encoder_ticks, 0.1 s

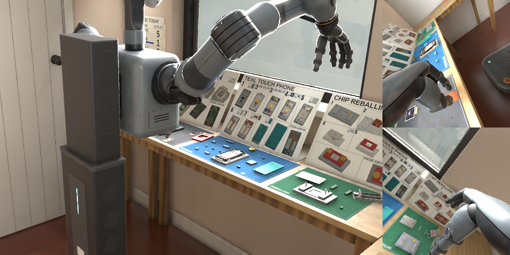R joints 51 133 -31 117 121 -61 18, 466 -421 437, 1 0 -100, 100 0 1, 96, tips 17 -13 122, 29 106 123, 6 107 125, -18 107 121. L joints 61 99 -89 126 121 -35 -66, 401 280 33, 0 3 -100, -16 99 3, 3, tips 15 -32 123, 25 -60 125, 6 -44 74, -13 -40 66. Torso joints 642. Base. Camera -720 -1128 667, 63 70 -32, 75 -66 3
2623,3557,1698,3384,3426,1349,2250,96,17,-13,122,29,106,123,6,107,125,-18,107,121,2745,3180,1031,3486,3429,1646,1293,3,15,-32,123,25,-60,125,6,-44,74,-13,-40,66,642,0,0,2048

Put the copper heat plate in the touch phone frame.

2623,3557,1698,3384,3426,1349,2250,96,17,-13,122,29,106,124,6,107,125,-18,107,121,2737,3162,1027,3476,3411,1654,1297,6,15,-30,123,25,-62,125,6,-44,74,-13,-40,66,642,0,0,2048
